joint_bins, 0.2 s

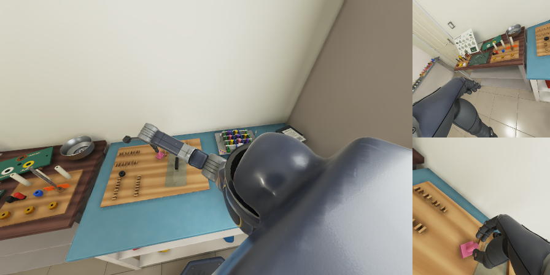R joints 33 46 -49 66 5 -75 52, 630 -329 83, 0 0 -100, 78 -63 0, 23, tips 15 28 124, 24 66 126, 7 66 125, -10 40 66, -21 39 59. L joints 93 76 -44 115 85 -101 13, 354 394 374, 0 0 -100, -100 0 0, 96, tips 15 12 123, 21 -106 124, 4 -106 125, -13 -107 122, -28 -104 102. Torso joints 578. Base. Head -52 44. Camera 84 -64 693, 44 -57 -70, -79 -62 0

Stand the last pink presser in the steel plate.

129 126 128 127 127 131 130 59 128 128 128 128 128 128 128 128 128 128 128 128 128 128 128 128 128 128 128 128 128 128 255 128 128 128 128 128 128 128 128 128 128 128 128 128 128 128 128 128 128 128 128 128
